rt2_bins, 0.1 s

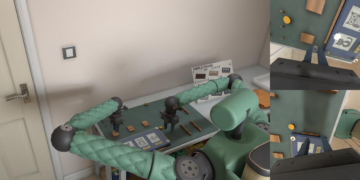R 562 -27 91, 0 0 -100, -93 -37 0, 38. L 723 283 86, 1 0 -100, -100 -5 -1, 18. Base. Camera -443 774 1188, 74 -40 -53, -47 -88 1

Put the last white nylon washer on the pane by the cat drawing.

0 143 117 127 128 128 118 166 115 130 127 128 128 125 224 128 128 128
